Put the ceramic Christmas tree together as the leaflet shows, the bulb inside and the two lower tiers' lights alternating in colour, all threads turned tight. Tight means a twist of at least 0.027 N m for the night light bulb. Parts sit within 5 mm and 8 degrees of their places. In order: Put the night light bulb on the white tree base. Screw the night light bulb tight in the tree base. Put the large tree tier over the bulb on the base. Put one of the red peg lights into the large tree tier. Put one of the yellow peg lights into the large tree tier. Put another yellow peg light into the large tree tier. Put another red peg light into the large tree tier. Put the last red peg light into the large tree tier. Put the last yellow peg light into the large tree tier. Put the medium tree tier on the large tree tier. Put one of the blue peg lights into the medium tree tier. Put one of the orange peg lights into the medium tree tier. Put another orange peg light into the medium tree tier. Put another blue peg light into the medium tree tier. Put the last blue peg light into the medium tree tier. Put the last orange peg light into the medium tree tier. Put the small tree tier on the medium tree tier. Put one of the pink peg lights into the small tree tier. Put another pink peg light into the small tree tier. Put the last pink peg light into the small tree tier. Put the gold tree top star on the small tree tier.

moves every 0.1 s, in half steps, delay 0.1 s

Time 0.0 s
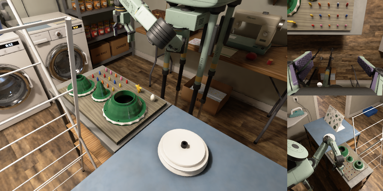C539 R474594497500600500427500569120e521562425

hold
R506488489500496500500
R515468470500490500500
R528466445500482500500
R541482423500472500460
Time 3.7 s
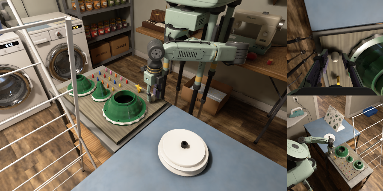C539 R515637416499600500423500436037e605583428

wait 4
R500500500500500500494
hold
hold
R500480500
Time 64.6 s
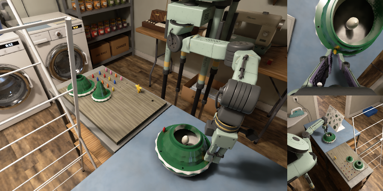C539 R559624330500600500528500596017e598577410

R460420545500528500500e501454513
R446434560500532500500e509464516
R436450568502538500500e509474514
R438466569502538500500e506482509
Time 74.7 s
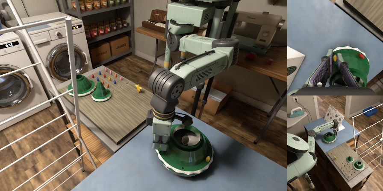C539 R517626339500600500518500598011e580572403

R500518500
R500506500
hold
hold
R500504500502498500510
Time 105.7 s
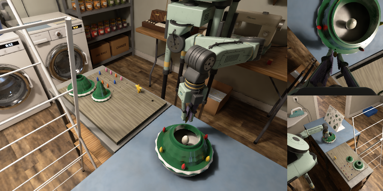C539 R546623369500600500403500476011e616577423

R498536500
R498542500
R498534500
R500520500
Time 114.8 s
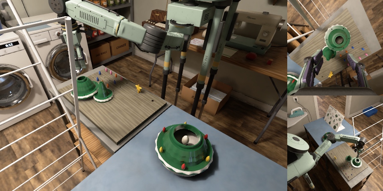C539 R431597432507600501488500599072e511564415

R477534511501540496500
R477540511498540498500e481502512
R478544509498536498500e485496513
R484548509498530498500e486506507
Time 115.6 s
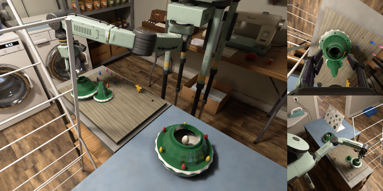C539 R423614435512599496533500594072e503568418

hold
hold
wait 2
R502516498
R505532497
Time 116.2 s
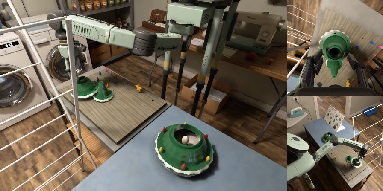C539 R423614436511599496533500594072e503568418

R505538497
R502530500500500500467
R500518500
R500510500
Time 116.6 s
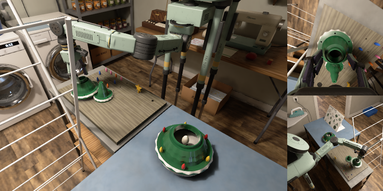C539 R424620435511599496533500594072e504572416

hold
R500500500
hold
hold
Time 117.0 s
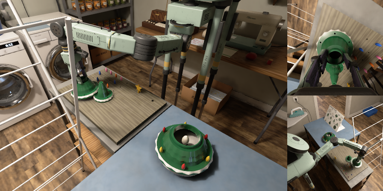C539 R424621435511599496533500594048e504572416

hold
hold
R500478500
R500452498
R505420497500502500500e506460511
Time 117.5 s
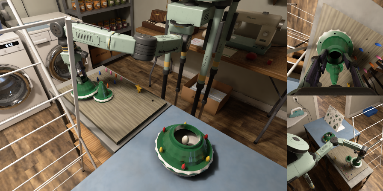C539 R424621435512599496533500594048e504572416

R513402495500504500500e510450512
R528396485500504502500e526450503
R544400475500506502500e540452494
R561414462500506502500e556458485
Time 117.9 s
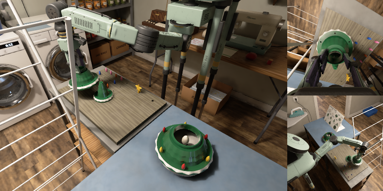C539 R427603434511599496535500594049e506563418

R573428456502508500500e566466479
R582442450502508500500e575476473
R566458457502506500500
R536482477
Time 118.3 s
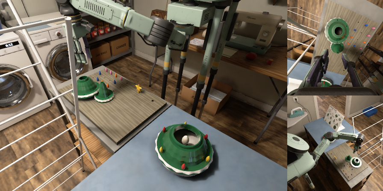C539 R441586425508600496540501592039e520556413

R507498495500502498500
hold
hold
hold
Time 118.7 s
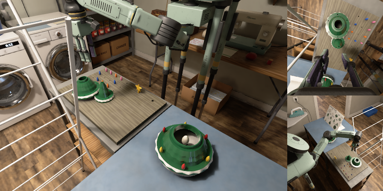C539 R445584422508600496541500591039e524555412

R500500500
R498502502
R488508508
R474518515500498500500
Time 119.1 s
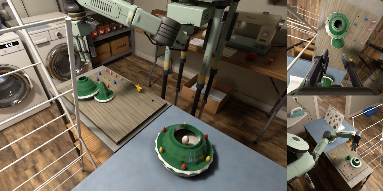C539 R445584422509600496541500591039e523555412

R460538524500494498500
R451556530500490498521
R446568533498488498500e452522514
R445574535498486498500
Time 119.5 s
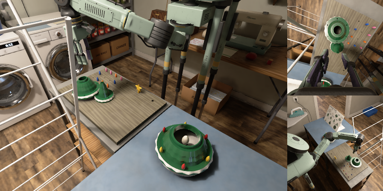C539 R438591427510599497538499593039e516559414

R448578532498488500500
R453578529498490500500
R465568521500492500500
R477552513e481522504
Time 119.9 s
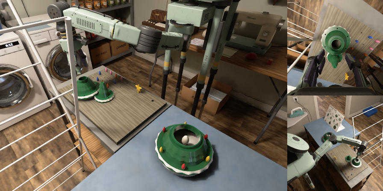C539 R427607433512599496530500596060e506565417

R491530506500498500500
R498512502
hold
hold
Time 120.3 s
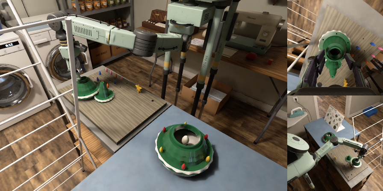C539 R424614435513599497527500596060e503569417

hold
hold
hold
R502516498
R504532499
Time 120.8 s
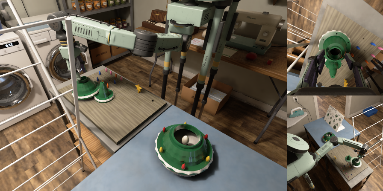C539 R424615435512599497528500596060e504569417

R505538497
R504530499
R502516500
hold
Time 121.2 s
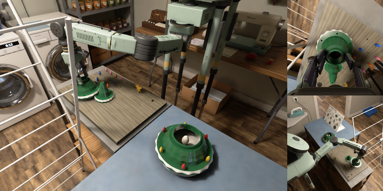C539 R425621435512599497528500596060e505572415

R500500500
R500500500500500502468
hold
R500500500500500500500
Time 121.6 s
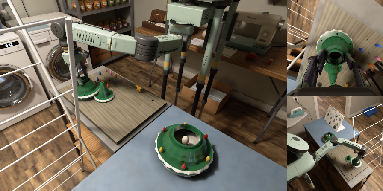C539 R425621435512599496527500596058e505573415

hold
hold
hold
hold
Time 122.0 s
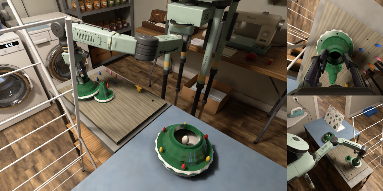C539 R425621435512599496528500596049e505572415

hold
R500496500
R500490500
R500482500
R500476500
R500476502e499482506
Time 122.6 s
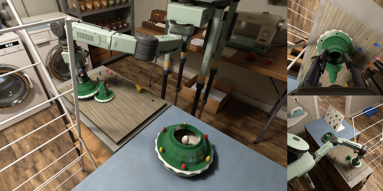C539 R425620435512599497528500596049e505572415

R500476500
R500482500
hold
hold
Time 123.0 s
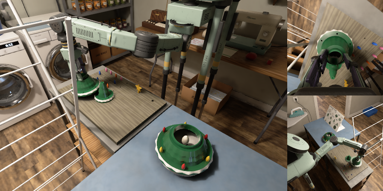C539 R425616435512599497528500596049e505569416

R500496500
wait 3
R500486500
R502476500
R502462500
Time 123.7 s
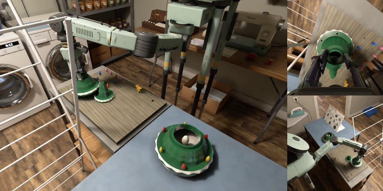C539 R425615435512599497527500596049e505569416

R504452499
R509438496500502500500
R516432493e513464507
R523430487500502502500e522462503
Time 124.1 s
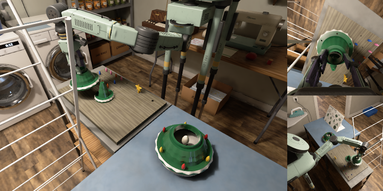C539 R426605434512599497528500596049e505566417

R530430482500504502500e529464498
R540436478e534472493
R547440473500504500500e541474488
R551450470500504500500e546480485
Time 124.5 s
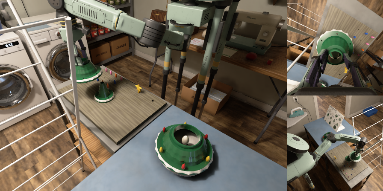C539 R433592430510599496530500595049e511559417

R554454467500504500500e550480484
R557462463500504500500e555486483
R559466464502506500500e559490482
R561470462502506500500e561492482
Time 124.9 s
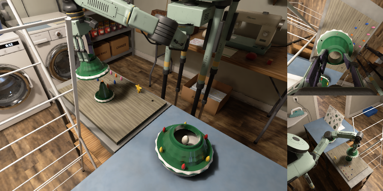C539 R444584423509600496533501594049e521555413

R562474460500506500500e565490485
R562480460500504502500e564490487
R562482460500504502500e566490490
R562484458502506500500e563494491
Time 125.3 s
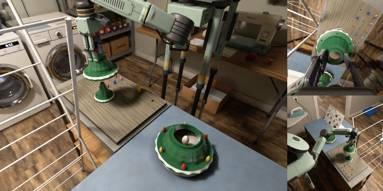C539 R457579415507600496537501593049e534553409

R563486456502506500500e563496493
R563490456500506500500e563500493
R565492455500506500500e564500495
R563492456502506500500e562502497
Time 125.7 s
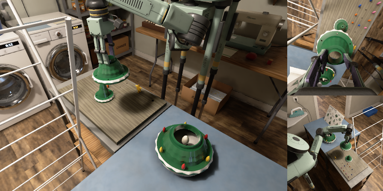C539 R470577405506600496541501591049e547552407

R563494456502506502500e560504498
R561496456e559506500
R558498457500504502500e553506501
R536498473500504500500e533504501
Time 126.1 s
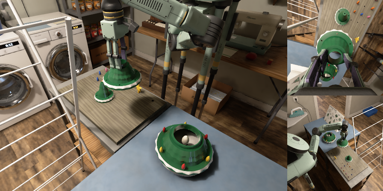C539 R483577396505600497545500589049e560554407

Re512498503
R500496500
hold
hold
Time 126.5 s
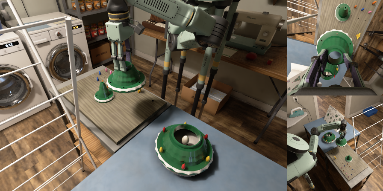C539 R486577394505600497546500589049e564554407

hold
R524498483502502500500
R549500463502504502500e542508503
R564504450502506502500e554510505
R563504452500506502500e550510507
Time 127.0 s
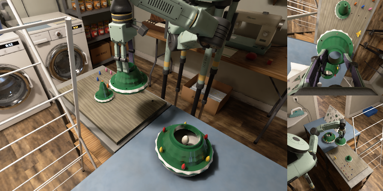C539 R490578390504600498547500588049e568555407

R561504454500506500500e546512506
R559504455500506500500e546498514
R559506453502504500500e547490520
R559508453502504502500e541498517
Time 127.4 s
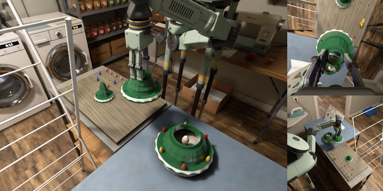C539 R503579380503600498551500586049e578557408

R560510451500504502500e537510510
R557512453500504500500e530516504
R557512453500504500500e526516503
R555512453502504500500e526502512
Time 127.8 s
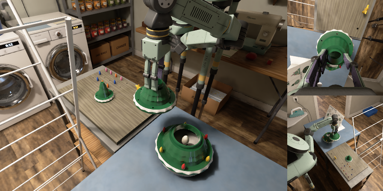C539 R515582370501600499554500584049e586558410

R558514451500504502500e527492516
R555514453500504502500e524496513
R555518453500504500500e519510506
R553520452500504500500e513516499
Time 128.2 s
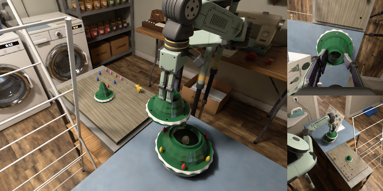C539 R526586360500600499557501582049e591559412

R551522454e513516499
R548524455500502500500e510516500
R539524463e505516497
R529524471e505516497
